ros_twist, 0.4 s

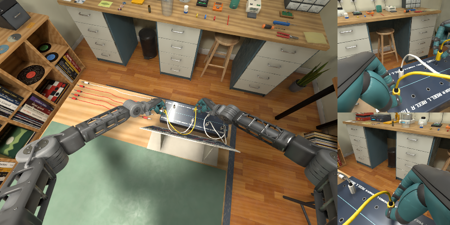R 588 -167 97, 0 55 -84, 100 2 2, 2, tips 15 34 124, 16 58 126, 6 45 63, -10 43 56. L 574 28 94, -18 -49 -85, -92 39 -3, 2, tips 15 -35 124, 16 -58 126, 7 -45 63, -10 -43 56. Base. Head 0 65. Camera 221 0 839, 42 0 -91, 0 -100 0

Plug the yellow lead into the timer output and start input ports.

right_twist: {linear: {x: -0.005, y: -0.003, z: -0.033}, angular: {x: 0.00, y: 0.00, z: 0.00}}
right_gripper: {position: 0.001}
right_thumb: {thumb_x: -0.002, thumb_y: 0.004, thumb_z: 0.000}
right_index: {index_x: -0.001, index_y: -0.005, index_z: -0.002}
right_middle: {middle_x: 0.000, middle_y: 0.000, middle_z: 0.000}
right_ring: {ring_x: 0.000, ring_y: 0.000, ring_z: 0.000}
left_twist: {linear: {x: -0.003, y: 0.002, z: -0.033}, angular: {x: 0.00, y: 0.00, z: 0.00}}
left_gripper: {position: 0.000}
left_thumb: {thumb_x: 0.001, thumb_y: -0.007, thumb_z: -0.005}
left_index: {index_x: -0.001, index_y: 0.005, index_z: -0.003}
left_middle: {middle_x: 0.000, middle_y: 0.000, middle_z: -0.003}
left_ring: {ring_x: 0.000, ring_y: -0.003, ring_z: -0.003}
cmd_vel: {linear: {x: 0.000, y: 0.000}, angular: {z: 0.000}}
head: {pan: 0.00, tilt: 0.00}
